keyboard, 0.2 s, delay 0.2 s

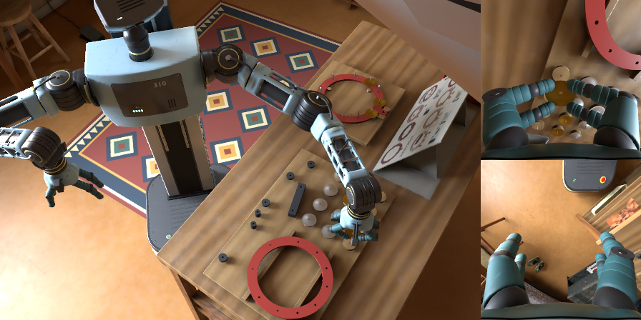R -530 1032 651, 0 100 0, 99 0 15, 112, tips 19 -66 131, 19 66 131, -19 66 131, -19 -66 131. L 228 1168 567, 0 100 -1, -97 1 24, 14, tips 19 15 109, 19 -15 110, -19 -16 110, -19 16 109. Base. Camera 1248, -6 81 58, 100 7 0

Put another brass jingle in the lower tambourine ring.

L> w1 x14
